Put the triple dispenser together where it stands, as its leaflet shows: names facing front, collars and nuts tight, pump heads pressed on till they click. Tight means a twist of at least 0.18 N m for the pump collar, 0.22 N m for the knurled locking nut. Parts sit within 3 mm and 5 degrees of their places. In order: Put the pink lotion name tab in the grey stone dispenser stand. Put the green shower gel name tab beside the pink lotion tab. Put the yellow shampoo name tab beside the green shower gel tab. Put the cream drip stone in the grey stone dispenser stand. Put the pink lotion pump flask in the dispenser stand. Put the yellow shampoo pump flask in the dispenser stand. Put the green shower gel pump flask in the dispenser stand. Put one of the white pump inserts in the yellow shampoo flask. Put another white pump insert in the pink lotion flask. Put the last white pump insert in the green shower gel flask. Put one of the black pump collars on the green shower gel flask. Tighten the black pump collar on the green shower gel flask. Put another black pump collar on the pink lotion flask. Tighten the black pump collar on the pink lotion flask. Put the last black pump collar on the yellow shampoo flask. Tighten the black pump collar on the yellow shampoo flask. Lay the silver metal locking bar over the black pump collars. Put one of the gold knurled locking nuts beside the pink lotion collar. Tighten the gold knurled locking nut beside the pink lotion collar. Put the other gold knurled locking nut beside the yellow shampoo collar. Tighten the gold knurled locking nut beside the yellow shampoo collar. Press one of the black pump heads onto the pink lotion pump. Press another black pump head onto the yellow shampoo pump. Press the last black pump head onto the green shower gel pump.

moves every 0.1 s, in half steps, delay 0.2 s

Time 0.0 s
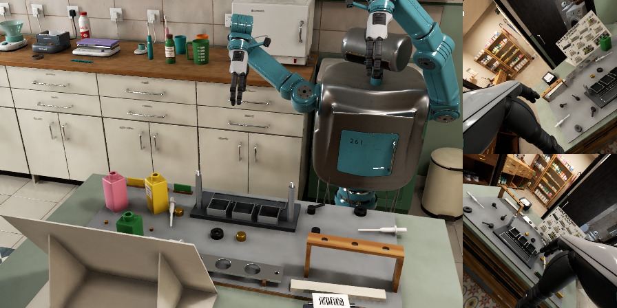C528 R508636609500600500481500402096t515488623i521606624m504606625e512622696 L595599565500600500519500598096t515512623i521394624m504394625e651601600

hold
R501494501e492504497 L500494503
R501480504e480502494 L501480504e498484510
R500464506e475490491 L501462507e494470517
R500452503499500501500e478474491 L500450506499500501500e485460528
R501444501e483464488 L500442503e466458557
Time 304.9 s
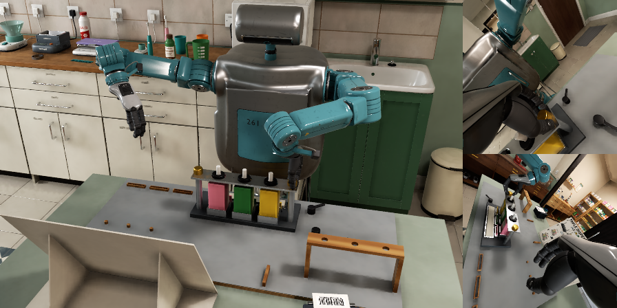C528 R431646565500600500551500414032t515523624i524570625m506570625e401620650 L542670531499600500472500404022t520472625i523434625m505436625e588620547

L501502498500438500500t496506500i500495500
L500502500500440500500t495504499i501496500
L500502500500450500500i501497500
L500500500500470500500t498500500
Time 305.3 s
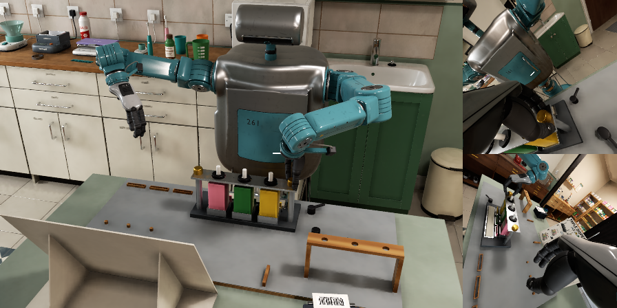C528 R431646565500600500551500414032t515523624i524570625m506570625e401620650 L542670531499600499512499401034t516478624i523429625m506430625e597621547

Lt500499500
Lt501498500
Lt501498500
Lt500499500m500501500
Lt500494500i500506500m500506500
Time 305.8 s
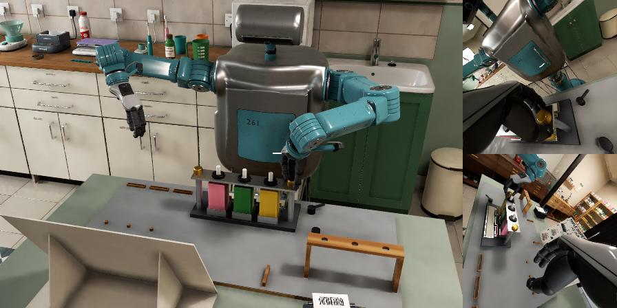C528 R431646565500600500551500414032t515523624i524570625m506570625e401620650 L542670531499600499525499403034t515477624i524427625m506429625e600621548

L500500500500502500500t500490500i500511500m500511500
Lt500490500i500512500m500510500
L500502500500502500500t500497500m500499500e498496500
L500502500500522500500t501491497i499501499m500504498e479494499
L500502498500550500500t502477492i498506497m499510495
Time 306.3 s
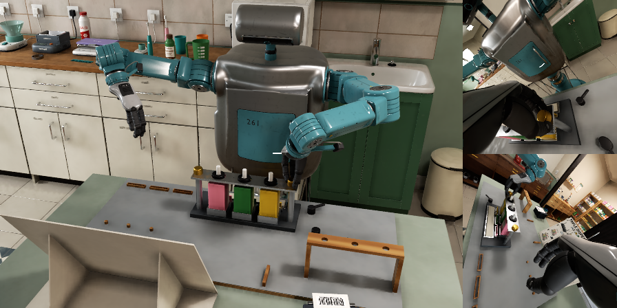C528 R431646565500600500551500414032t515523624i524570625m506570625e401620650 L542669531499600499524500403020t515472625i524437626m507436626e600620548

L500502498500580500500t504467485i497513494m499517492
L498502500500600500500t503469486e426490502
L500500502500596500500t500469486i498517494m500517492e437464510
L504500501500578498500t495470486m500515493e458458515
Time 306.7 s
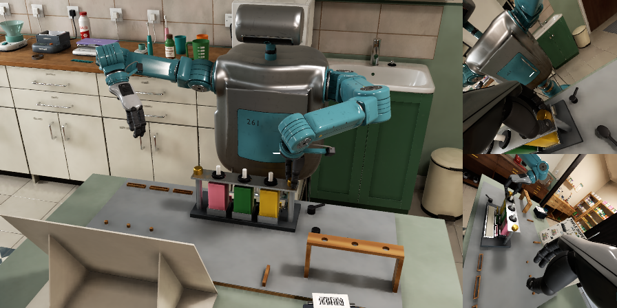C528 R431646565500600500551500414032t515523624i524570625m506570625e401620650 L541670531498600500481500402016t520468623i523436625m506438625e588620548

L506500499500548498500t491470486
L507500496498520499500
Lt487470486m500511494
hold
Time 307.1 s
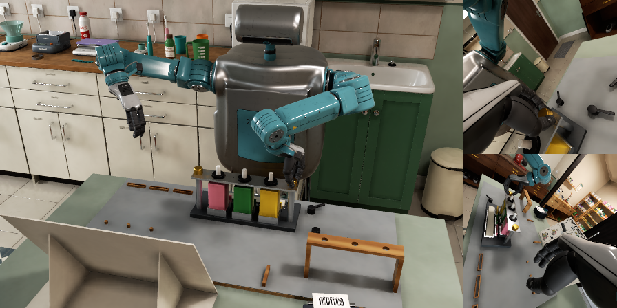C528 R431646565500600500551500414032t515523624i524570625m506570625e401620650 L541670531499600501438500421014t527467623i523435625m506442624e582615549

Lt487474489i498515495m500510495
Lt495489497i499506498m500504498
L505502497t500501500i500499500m501500500
L505502497t500501500i500499500m501498500
Lt500502500i500498500m501497500
L505498495t499502500i500498500m500497500
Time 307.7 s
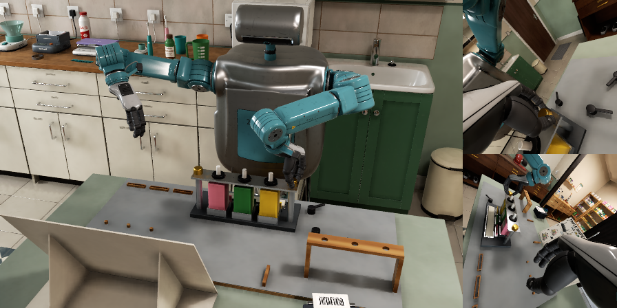C528 R431646565500600500551500414032t515523624i524570625m506570625e401620650 L541670531499600501438500422016t528468623i523434625m505442624e582615549

L505494497500500500500t498505500i500495500m500494500e501488504
L501484498t493506501i500495501m500491500e496478507
L500472500t491505501i500497500m501491500e494472508
L502472501500496500500t492503501i500501501m501495501e501474510
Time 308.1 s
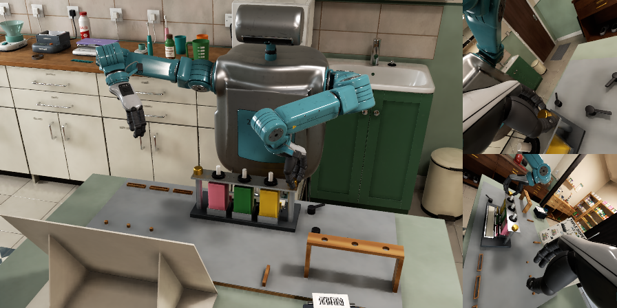C528 R432646565500600500551500414032t515523624i524570625m506570625e401620650 L542669531499600501437500422024t527472623i523430625m505435625e582612550

L510480499500492500500t494502500i500501500m501500500e508480506
L524504496500480500500
L538532494500468500500m500501500
L552556501500456500500
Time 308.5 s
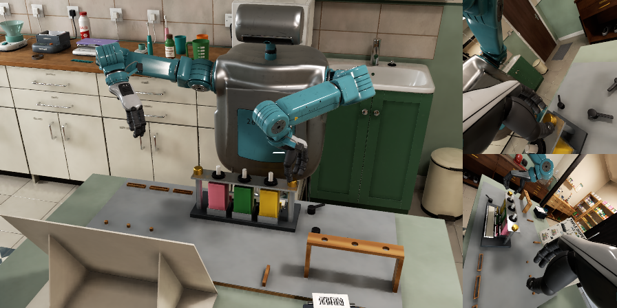C528 R431646565500600500551500414032t515523624i524570625m506570625e401620650 L543664531499600500441500419032t517476624i523430625m506429625e584609551

L561566513500446500500e589518494
L558572533500440500500e595516500
L547572548500440498500e603530507
L532568554500446500500e591540508
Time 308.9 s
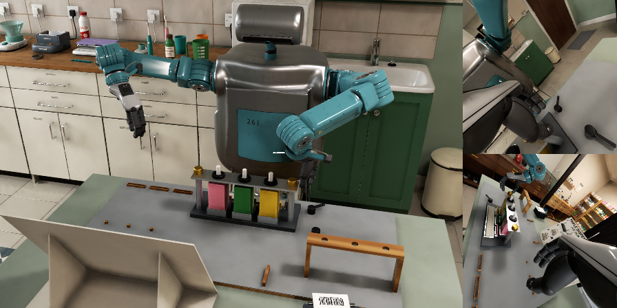C528 R431646565500600500551500414032t515523624i524570625m506570625e401620650 L555676532499600500472499404032t516477624i523430625m506430625e601613550

L517566551500454500500e572546508
L506552538502466500500e550538508
L502534524502478500500
L501516512500490500500
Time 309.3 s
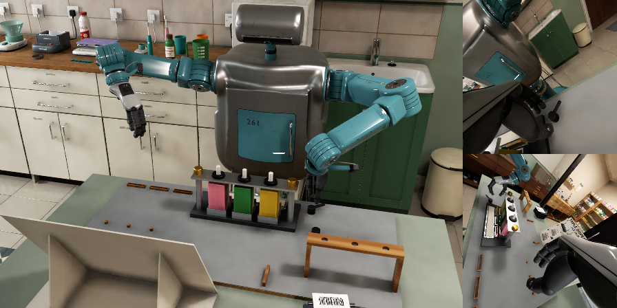C528 R431646565500600500551500414032t515523624i524570625m506570625e401620650 L560691543500600499510499401032t516477624i523430625m506430625e617622552

hold
hold
hold
L500500500
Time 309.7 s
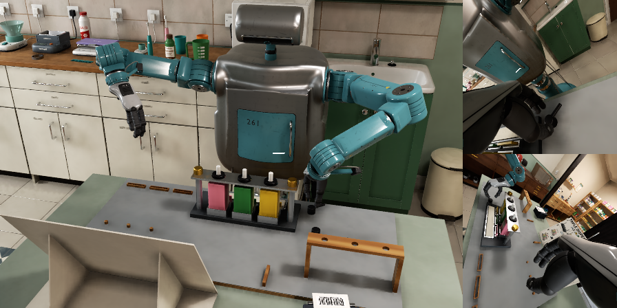C528 R431646565500600500551500414032t515523624i524570625m506570625e401620650 L561694545500600499517499401032t516477624i523430625m506430625e619623552

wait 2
L500506500t499503500i500497500m500497500
L498516500
L496528499500500502500
L496534499
L498528500
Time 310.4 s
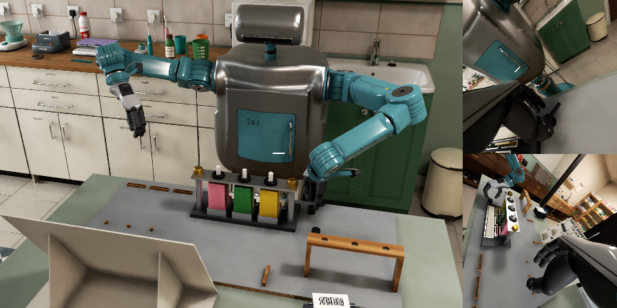C528 R431646565500600500551500414032t515523624i524570625m506570625e401620650 L560697545500600500517500401037t515479624i523427625m506427625e618625551

L499520502
L498510500500498500500
hold
hold
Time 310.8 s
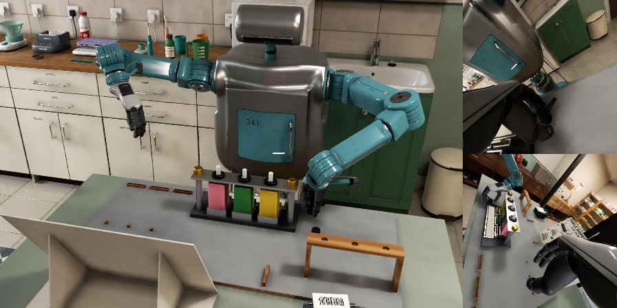C528 R431646565500600500551500414032t515523624i524570625m506570625e401620650 L560702546500600500517500401038t515479624i523427625m506427625e618627551

hold
Lt500495500i500505500m500505500
L500502500t500489500i500511500m500511500
Lt500489500i500512500m500512500
Lt500491500i500505500m500505500
Lt500502500i500503500m500502500
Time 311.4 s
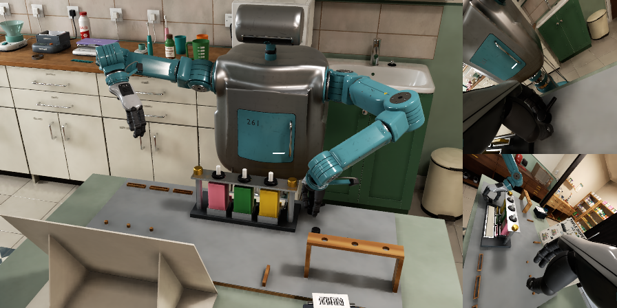C528 R431646565500600500551500414032t515523624i524570625m506570625e401620650 L560702546500600500518500402023t515473624i523434625m506434625e618627551

Lt501492498i499505499m500504498
Lt502482494i499510497m500510496
Lt503473490i498513495m499512494
L500494500
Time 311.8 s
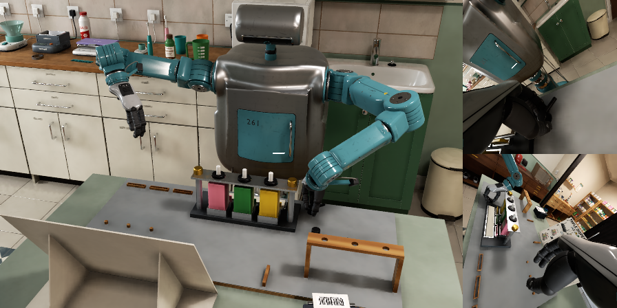C528 R431646565500600500551500414032t515523624i524570625m506570625e401620650 L560702546500600500518500402018t515470624i523438626m506438625e618627551

L498486500t503473490i498514495m499513494
L490468502500496500500e500482502
L479448507500490500500e499468504
L466428513500482500500e500462506
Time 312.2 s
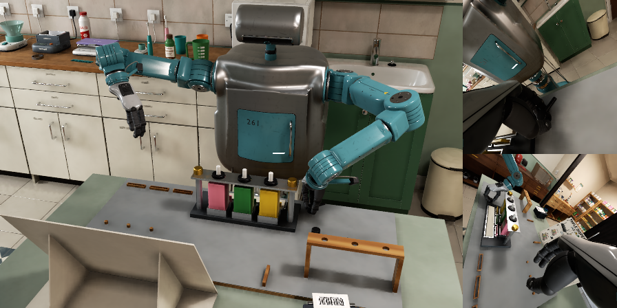C528 R431646565500600500551500414032t515523624i524570625m506570625e401620650 L559700546500600500518500402015t515469624i524439625m506439625e618626551

L453414516500474500500e498460507
L445408518502470500500e491456506
L439404520502468500500e488452509
L437406518500468502500e484454508
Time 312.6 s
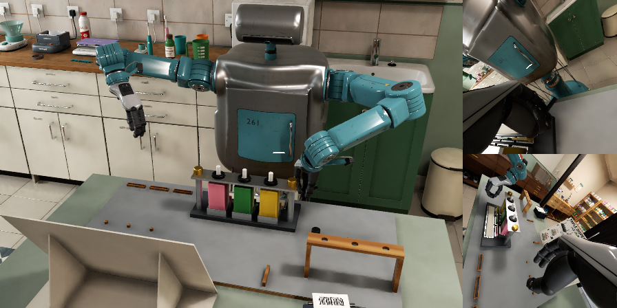C528 R431646565500600500551500414032t515523624i524570625m506570625e401620650 L551684548500600499533499406015t515469624i525439625m506439625e617617553

L434412517500468502500e481466505
L423432507500468500500e466486494
L411452498500466500500e454496489
L400472487500466502500e438504485
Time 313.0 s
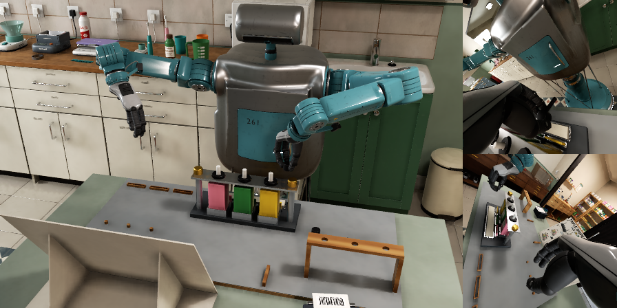C528 R431646565500600500551500414032t515523624i524570625m506570625e401620650 L537664552500600500554500416015t515469624i525439625m506439625e612609553

L392488480500468502500e424508484
L386498475500468500500
L386502475500468500500
L399502476499470502500
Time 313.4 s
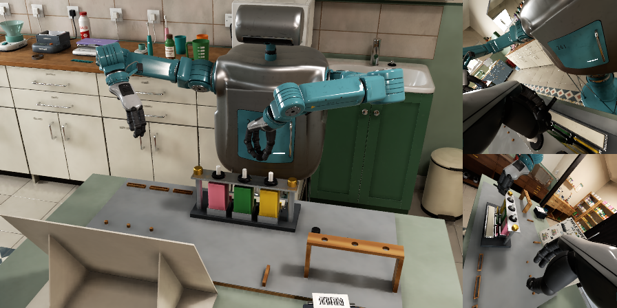C528 R431646565500600500551500414032t515523624i524570625m506570625e401620650 L515659549500600500573500432015t515469624i525439625m506439625e595610550

L416502480499474502500
L443502486498482500500
L465502491498490500500
L484502494
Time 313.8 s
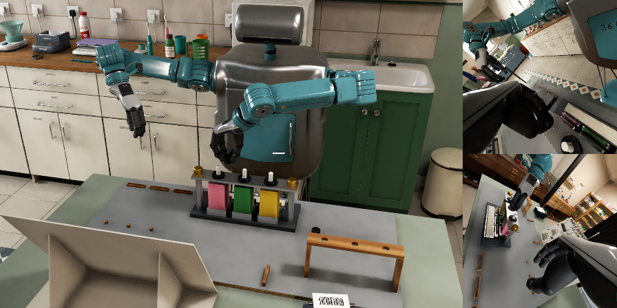C528 R431646565500600500551500414032t515523624i524570625m506570625e401620650 L495659545500600501586500448015t515469624i525439625m506439625e580611551

hold
hold
hold
L500500500
